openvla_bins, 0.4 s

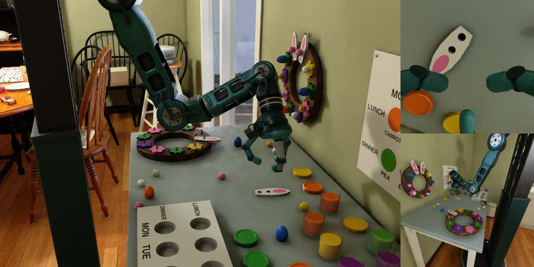R 189 88 1003, 2 93 38, -21 -36 91, 46, tips 0 -31 136, 27 16 136, -27 16 137. Base. Camera 521, -2 -93 -37

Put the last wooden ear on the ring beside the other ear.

130 149 118 128 151 137 79 128 128 128 128 128 128 128 128 128 128 128 128
